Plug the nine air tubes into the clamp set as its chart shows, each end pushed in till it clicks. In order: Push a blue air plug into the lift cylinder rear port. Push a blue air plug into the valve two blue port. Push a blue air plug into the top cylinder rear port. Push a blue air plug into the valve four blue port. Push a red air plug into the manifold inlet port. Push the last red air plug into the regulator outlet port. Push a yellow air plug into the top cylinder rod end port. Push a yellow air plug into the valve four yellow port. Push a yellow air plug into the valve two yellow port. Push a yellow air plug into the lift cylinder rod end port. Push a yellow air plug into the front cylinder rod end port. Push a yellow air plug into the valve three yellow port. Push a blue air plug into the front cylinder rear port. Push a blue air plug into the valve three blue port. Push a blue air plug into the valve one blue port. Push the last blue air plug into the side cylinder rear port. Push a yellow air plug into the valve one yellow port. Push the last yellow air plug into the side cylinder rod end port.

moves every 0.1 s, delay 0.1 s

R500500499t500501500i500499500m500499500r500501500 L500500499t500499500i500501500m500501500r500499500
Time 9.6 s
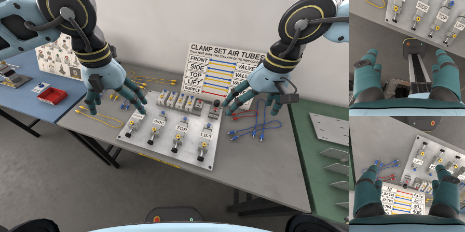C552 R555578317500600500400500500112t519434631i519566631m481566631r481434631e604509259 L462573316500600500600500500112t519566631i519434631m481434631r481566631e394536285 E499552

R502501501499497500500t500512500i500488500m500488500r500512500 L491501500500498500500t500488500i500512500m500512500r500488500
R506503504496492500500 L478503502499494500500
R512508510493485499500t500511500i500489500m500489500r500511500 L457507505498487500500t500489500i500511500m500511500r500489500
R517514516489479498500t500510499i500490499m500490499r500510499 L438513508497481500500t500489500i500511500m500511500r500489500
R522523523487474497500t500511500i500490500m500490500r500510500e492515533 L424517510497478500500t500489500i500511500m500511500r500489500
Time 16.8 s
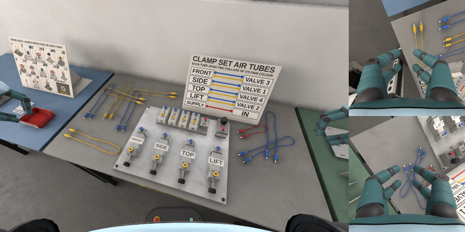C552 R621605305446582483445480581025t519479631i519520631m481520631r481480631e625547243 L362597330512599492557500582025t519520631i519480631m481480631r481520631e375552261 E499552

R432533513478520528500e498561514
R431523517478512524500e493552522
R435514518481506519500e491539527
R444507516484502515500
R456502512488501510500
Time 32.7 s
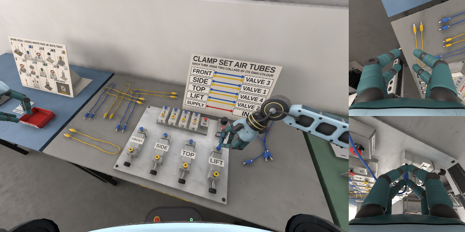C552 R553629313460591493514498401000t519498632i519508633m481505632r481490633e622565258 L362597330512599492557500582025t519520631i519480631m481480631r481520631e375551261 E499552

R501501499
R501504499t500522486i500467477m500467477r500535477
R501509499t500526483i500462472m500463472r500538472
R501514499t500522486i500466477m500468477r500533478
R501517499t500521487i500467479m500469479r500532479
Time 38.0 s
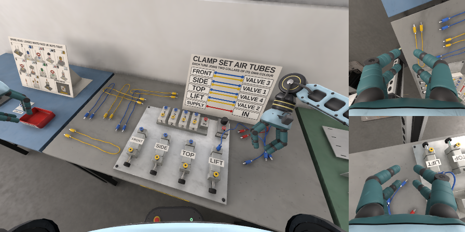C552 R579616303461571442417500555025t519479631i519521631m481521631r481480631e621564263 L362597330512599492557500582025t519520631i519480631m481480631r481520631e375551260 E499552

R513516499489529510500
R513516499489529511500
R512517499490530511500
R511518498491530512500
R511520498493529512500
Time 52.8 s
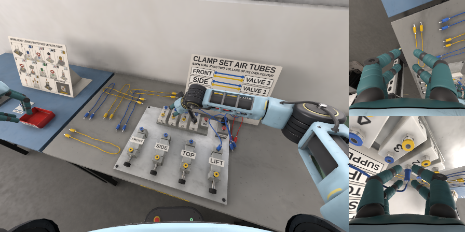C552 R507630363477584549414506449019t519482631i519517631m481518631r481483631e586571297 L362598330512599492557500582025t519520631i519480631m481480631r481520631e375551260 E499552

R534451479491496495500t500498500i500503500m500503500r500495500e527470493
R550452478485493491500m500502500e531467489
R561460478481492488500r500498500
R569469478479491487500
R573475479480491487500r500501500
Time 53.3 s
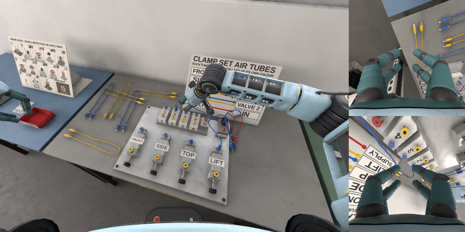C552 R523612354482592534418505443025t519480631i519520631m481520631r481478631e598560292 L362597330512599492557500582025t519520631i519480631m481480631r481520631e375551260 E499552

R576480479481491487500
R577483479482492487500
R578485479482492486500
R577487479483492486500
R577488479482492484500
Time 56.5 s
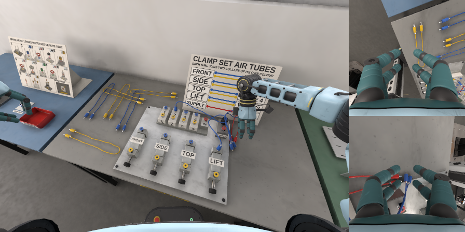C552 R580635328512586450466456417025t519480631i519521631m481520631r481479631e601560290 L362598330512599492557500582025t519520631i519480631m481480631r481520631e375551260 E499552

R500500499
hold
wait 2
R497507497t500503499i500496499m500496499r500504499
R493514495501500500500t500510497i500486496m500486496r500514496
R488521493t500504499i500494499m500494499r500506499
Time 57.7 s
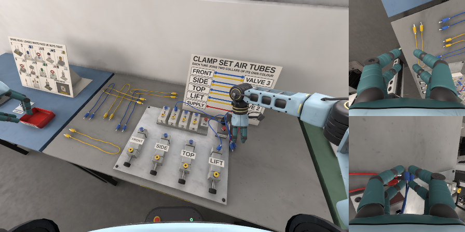C552 R574645325512586450466457417014t519484631i519514630m481514630r481486630e599564291 L362598330512599492557500582025t519520631i519480631m481480631r481520631e375551260 E499552

Rt500499500
hold
hold
hold
hold
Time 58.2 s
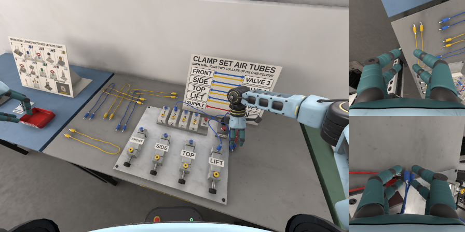C552 R573646325512586451466457416018t519483631i519517631m481517631r481483631e599565291 L362598330512599492557500582025t519520631i519480631m481480631r481520631e375551260 E499552

Rt500505500i500495500m500495500r500505500
hold
Rt500505500i500495500r500505500
Rt500505500i500495500m500495500r500505500
Rt500505500i500495500m500495500r500505500
Rt500505500i500495500m500495500r500505500
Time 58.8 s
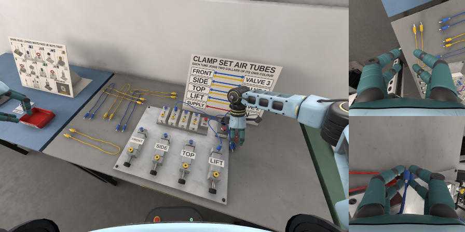C552 R573646325512586451466457416007t519489631i519512631m481512631r481488631e599565291 L362598330512599492557500582025t519520631i519480631m481480631r481520631e375551260 E499552

Rt500505500i500495500m500495500r500506500
Rt500505500i500495500m500495500r500506500
Rt500506500i500495500m500494500r500506500
Rt500506499i500494499m500493499r500507499
R501497499i500493499m500492499
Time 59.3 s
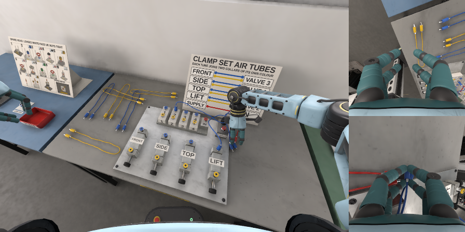C552 R573646325512586451466457416000t519495632i519508632m481509632r481493632e599565291 L362598330512599492557500582025t519520631i519480631m481480631r481520631e375551260 E499552

R501493499t500505498i500493497m500492497r500508497
R501485499t500509496i500487494m500486494r500514494
R501478499t500510495i500485492m500485492r500516492
R501478499t500511495i500484493m500484492r500517492
R500485499t500512494i500483492m500483491r500517491
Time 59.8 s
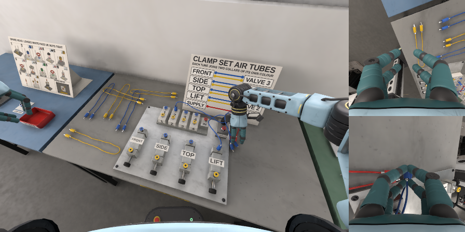C552 R573642325512586451466457416000t519496632i519507632m481507633r481494633e600563290 L362598330512599492557500582025t519520631i519480631m481480631r481520631e375551260 E499552

Rt500512494i500482491m500482491r500518491
Rt500513494i500481490m500481490r500520490
Rt500514493i500479489m500479489r500521489
Ri500478488m500478488r500522488
Rt500515492i500477487m500477487r500523487
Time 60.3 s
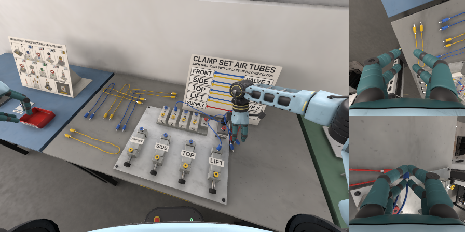C552 R573639325512586451466457416000t519497632i519507632m481507633r481495632e601562290 L362598330512599492557500582025t519520631i519480631m481480631r481520631e375551260 E499552

hold
hold
Ri500477487
hold
hold
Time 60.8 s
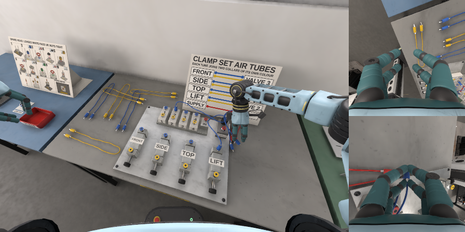C552 R573639325512586451466457416000t519497632i519507632m481506632r481495632e601562290 L362598330512599492557500582025t519520631i519480631m481480631r481520631e375551260 E499552

hold
hold
hold
hold
hold
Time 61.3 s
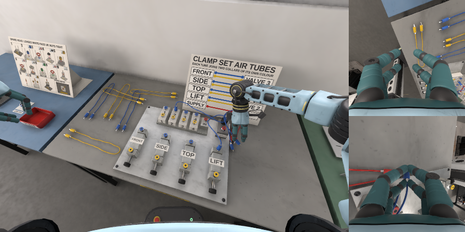C552 R573639325512586451466457416000t519497632i519507632m481506632r481495632e601562290 L362598330512599492557500582025t519520631i519480631m481480631r481520631e375551260 E499552

hold
hold
hold
hold
hold
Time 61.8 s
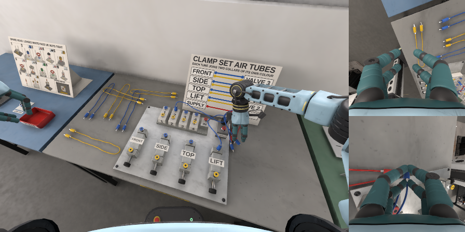C552 R573639325512586451466457416000t519497632i519507632m481506632r481495632e601562290 L362598330512599492557500582025t519520631i519480631m481480631r481520631e375551260 E499552

hold
hold
hold
hold
hold
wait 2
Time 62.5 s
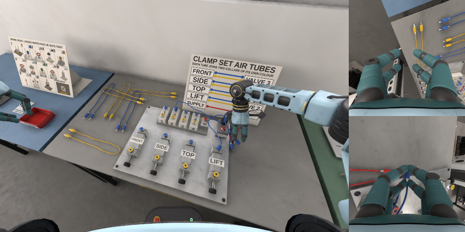C552 R573639325512586451466457416000t519497632i519507632m481506632r481495632e601562290 L362598330512599492557500582025t519520631i519480631m481480631r481520631e375551260 E499552

hold
hold
hold
hold
hold
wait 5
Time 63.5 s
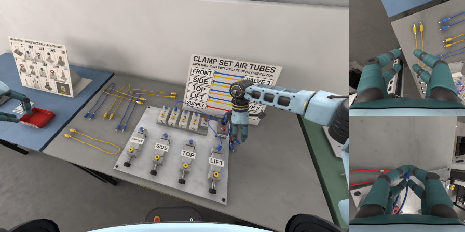C552 R573639325512586451466457416000t519497632i519507632m481506632r481495632e601562290 L362598330512599492557500582025t519520631i519480631m481480631r481520631e375551260 E499552

hold
hold
hold
hold
hold
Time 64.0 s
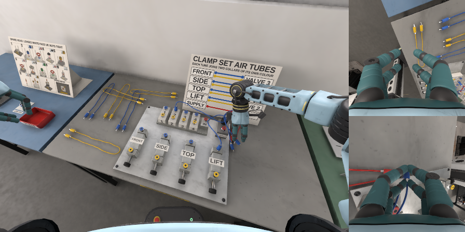C552 R573639325512586451466457416000t519497632i519507632m481506632r481495632e601562290 L362598330512599492557500582025t519520631i519480631m481480631r481520631e375551260 E499552

hold
R501492499
R500481499
R497463499501499501500
R491448498503498503500e509476494 Le501500502
R482444496508496507500
R472447494513494511500
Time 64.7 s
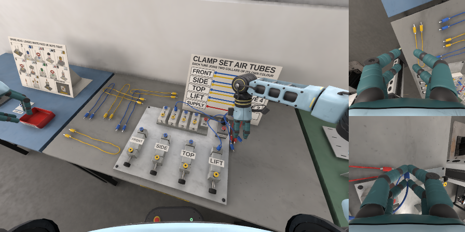C552 R572629325511587452467458416000t519497632i519507632m481506632r481495632e603557288 L362598330512599492557500582025t519520631i519480631m481480631r481520631e375551260 E499552

R462456492517492515500
R454464492518492518500
R446472492518492520500
R441479492518493521500
R439487491517494522500
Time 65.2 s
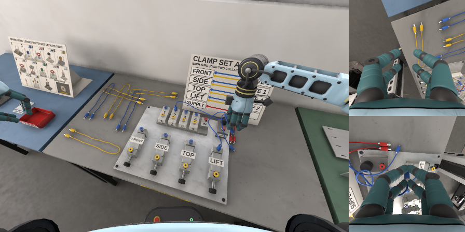C552 R556611324497597474483474405000t519497632i519507632m481506632r481495632e609550282 L362597330512599492557500582025t519520631i519480631m481480631r481520631e375551260 E499552

R440495491516495523500
R445502492515496524500e505507495
R453510493514497524500
R465519495511498520500
R476527496507499514500
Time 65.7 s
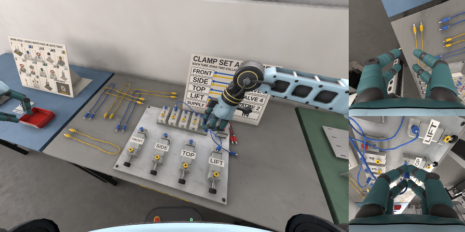C552 R531609322469595496495494400000t519497632i519507632m481506632r481495632e611552280 L362598330512599492557500582025t519520631i519480631m481480631r481520631e375551260 E499552

R487529497
R494526498502500504500
R498517498501500502500
hold
hold
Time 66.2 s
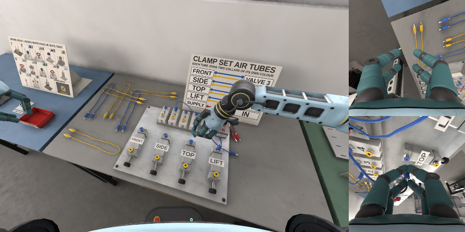C552 R524620321458591501497500400000t519497632i519507632m481506632r481495632e611557280 L362598330512599492557500582025t519520631i519480631m481480631r481520631e375551260 E499552

hold
hold
hold
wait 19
R500504500499500504500
R499508500498500507500
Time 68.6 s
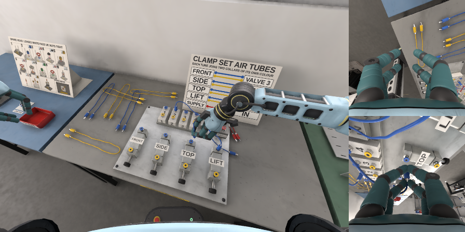C552 R524620321458591501497500400000t519497632i519507632m481506632r481495632e611558280 L362598330512599492557500582025t519520631i519480631m481480631r481520631e375551260 E499552

R499512500498500510500
R499513500498500511500
R499513500
R500513500
R501512499
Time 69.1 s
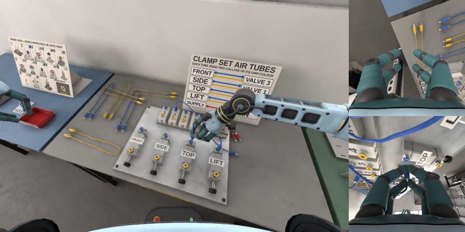C552 R523625322447585499497497400000t519497632i519507632m481506632r481495632e612561278 L362598330512599492557500582025t519520631i519480631m481480631r481520631e375551260 E499552

R501511499
R501509499
R501508499
hold
hold
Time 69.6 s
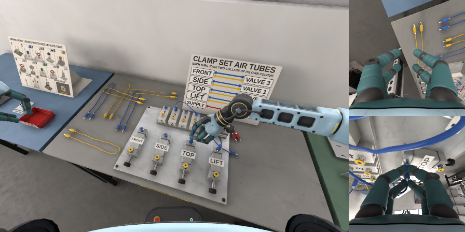C552 R523629322447584499497497400000t519497632i519507632m481506632r481495632e612563278 L362598330512599492557500582025t519520631i519480631m481480631r481520631e375551260 E499552

hold
hold
hold
hold
R501506498t500518490i500472484m500473484r500527484
R501512498t500526482i500461471m500462471r500538470
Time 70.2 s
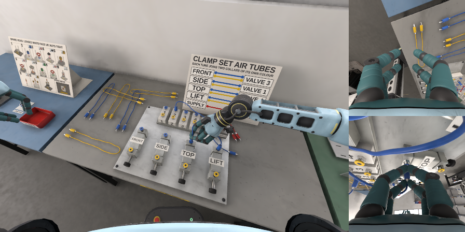C552 R523629322446584499497497400000t519497632i519507632m481506632r481495632e612563278 L362598330512599492557500582025t519520631i519480631m481480631r481520631e375551261 E499552

R501516498t500530477i500457462m500458463r500542462
R501517498i500457462m500457463r500542462
R501515498m500458463
R501511498i500456462
R501506498
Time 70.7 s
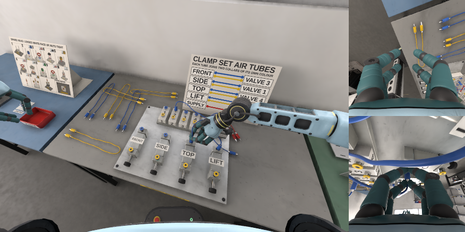C552 R523632323445584500497498400000t519498631i519507632m481506632r481496632e612565279 L362598330512599492557500582025t519520631i519480631m481480631r481520631e375551261 E499552

R501501498t500529479i500457462r500541463
R501500498t500520486i500466474m500467475r500531475
R501500498t500501496i500489491m500490492r500508492
Rt500487500i500508498m500509499r500489499
Rt500487501i500511500m500512500r500487500
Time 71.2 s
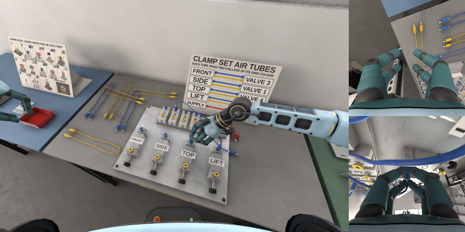C552 R523632322446584499497497400000t519496631i519506632m481506631r481495631e612564278 L362598330512599492557500582025t519520631i519480631m481480631r481520631e375551261 E499552

Rm500514501r500486501
Ri500507501m500509501r500488501
Rt500498500m500503500r500491500
Rm500499500
hold
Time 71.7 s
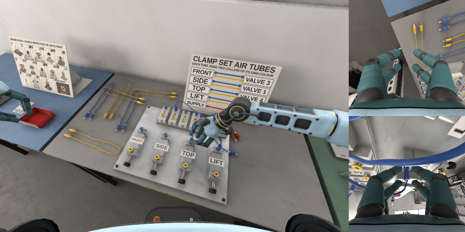C552 R523632322447585499497497400017t519483631i519517631m481519631r481480631e612564278 L362597330512599492557500582025t519520631i519480631m481480631r481520631e375551260 E499552

Rr500499500
hold
Rr500501501
Rr500502501
Rr500502501
R504493499t500498500i500502500m500502500r500500501
R509480500r500499500
R520464500500500497500t500498500r500499500e510481490
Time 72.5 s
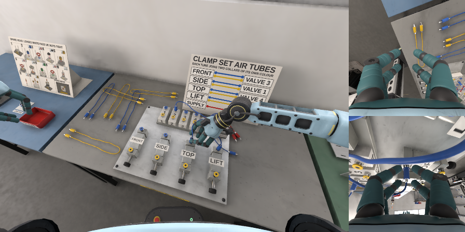C552 R524630322447585499497497400020t519482631i519518631m481518631r481481632e612564277 L362598330512599492557500582025t519520631i519480631m481480631r481520631e375551260 E499552

R533451501500500491500
R548446503500500483500t500498500i500502500m500502500r500498500
R560451504500499476500
R570460505500499472500r500499500
R576469506500499470500
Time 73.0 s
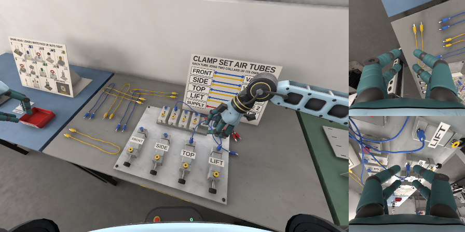C552 R540612323463593500496498400024t519480631i519520631m481520631r481479632e617555272 L362597330512599492557500582025t519520631i519480631m481480631r481520631e375551261 E499552

R581475506500500470500
R583479506500500470500r500501500
R581482506499500469500
R577485506499500467500e501492497
R566489505499499467500e498492503
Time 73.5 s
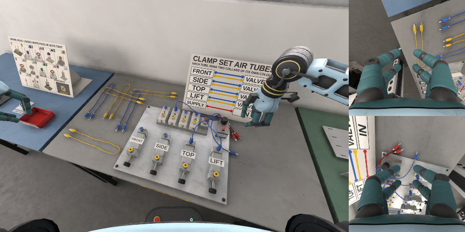C552 R574603325504600499496500400025t519479631i519521631m481521631r481479631e620550266 L362597330512599492557500582025t519520631i519480631m481480631r481520631e375551261 E499552

R549491504500499468500
R532494502500499473500
R518496501500500478500
R510498500500500485500
hold
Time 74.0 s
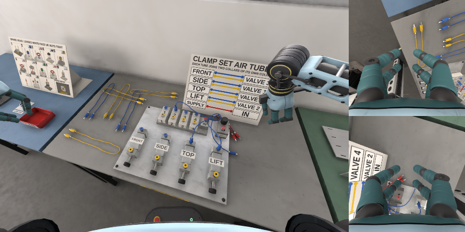C552 R591600326541591498497500400025t519479631i519521631m481521631r481480631e619548268 L362598330512599492557500582025t519520631i519480631m481480631r481520631e375551260 E499552

hold
hold
R494508493500504501500
R486518488501508503500
R475534480501512504500
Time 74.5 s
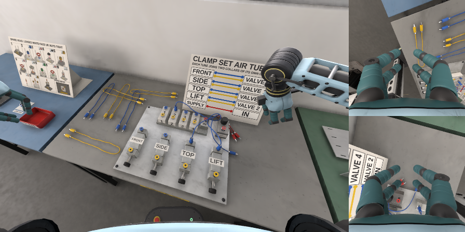C552 R591601326545590497495500400025t519479631i519521631m481521631r481480631e618548270 L362597330512599492557500582025t519520631i519480631m481480631r481520631e375551260 E499552

R468548475501514505500
R464557472501515506500
R464560471501514506500
R468557474501514506500e492515513
R474552478501513506500
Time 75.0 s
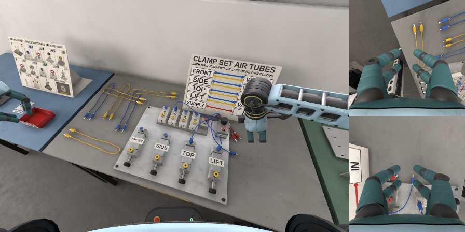C552 R576624315537592490474501404025t519479631i519521631m481521631r481480631e615555275 L362598330512599492557500582025t519520631i519480631m481480631r481520631e375551260 E499552

R484543485
R492534492
R498521497
hold
R501503499
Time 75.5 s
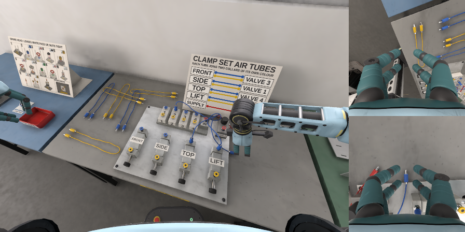C552 R571637312533594488466500406025t519479631i519521631m481521631r481480631e613559278 L362597330512599492557500582025t519520631i519480631m481480631r481520631e375551260 E499552

hold
hold
hold
R500505500500501500500
R500512501500501501500
R500518501
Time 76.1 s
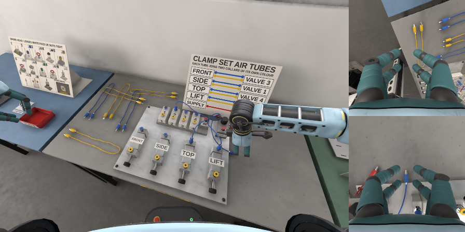C552 R571639312533594488466500406025t519479631i519521631m481521631r481480631e613560278 L362597330512599492557500582025t519520631i519480631m481480631r481520631e375551260 E499552

R500521500
R500521499
R500520499
R501518499
R501515499
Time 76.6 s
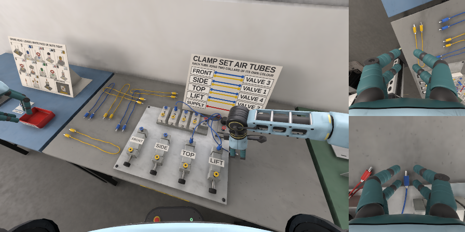C552 R571647312532594488465500406025t519479631i519521631m481521631r481480631e611563280 L362597330512599492557500582025t519520631i519480631m481480631r481520631e375551260 E499552

R501511499
hold
R501503499
hold
Rt500505500i500495500m500494500r500506500
hold
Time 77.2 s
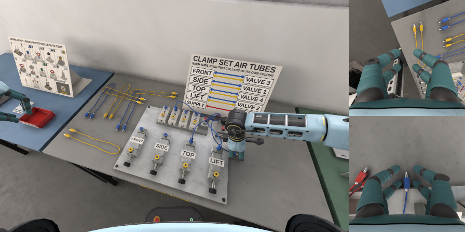C552 R571650312532594488466500406025t519479631i519521631m481521631r481480631e610564280 L362597330512599492557500582025t519520631i519480631m481480631r481520631e375551260 E499552

Rt500505500i500495500
Rt500505500i500495500m500494500r500506500
Rt500505500i500495500m500494500r500506500
Rt500505500i500495500m500494500r500506500
Rt500505500i500495500m500499500r500501500
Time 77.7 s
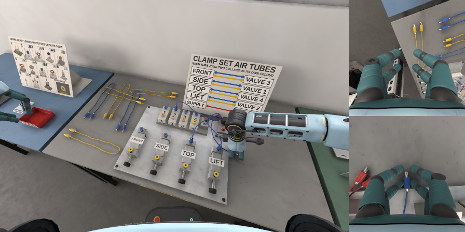C552 R571650312532594488465500406009t519488631i519513631m481513632r481486632e611564280 L362597330512599492557500582025t519520631i519480631m481480631r481520631e375551260 E499552

Rt500505500i500495500m500500499r500501499
Rt500505500i500495500
Rt500505500i500495500
Rt500502499i500497499m500495499r500505499
Rt500504497i500493496m500490496r500510496
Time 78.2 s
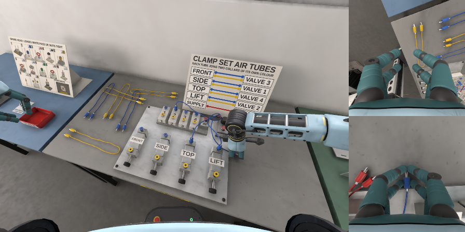C552 R571650312532594488465500406000t519494632i519508632m481514631r481486631e611564280 L362597330512599492557500582025t519520631i519480631m481480631r481520631e375551260 E499552

Rt500502498i500496497m500493498r500507498
hold
hold
R502495498
R504487498
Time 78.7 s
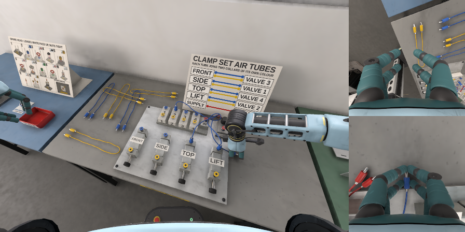C552 R571650312532594488466500406000t519494630i519507630m481513631r481487631e611564280 L362597330512599492557500582025t519520631i519480631m481480631r481520631e375551260 E499552

R508472499500501500500
R513458500501502501500
R521450502502504504500
R527449505503506507500
R535456512504508510500
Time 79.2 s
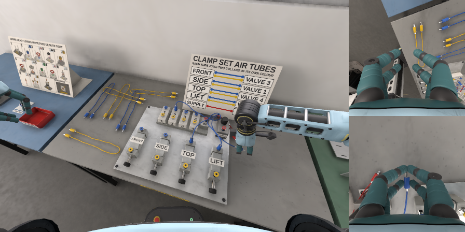C552 R577634313528595489462501407000t519494630i519507630m481513631r481487631e617558271 L362597330512599492557500582025t519520631i519480631m481480631r481520631e375551260 E499552

R540464519505510511500
R545478527506511512500
R545490531506511512500
R539503531505509509500
R530511526504506506500
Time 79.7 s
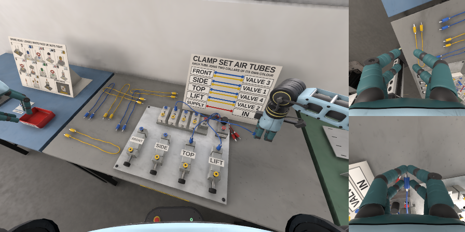C552 R592626322512599493450500413000t519494630i519507630m481513631r481487631e622556261 L362597330512599492557500582025t519520631i519480631m481480631r481520631e375551261 E499552

R520514519
R512513512e497499509
R506508506
hold
R501501499500500500500
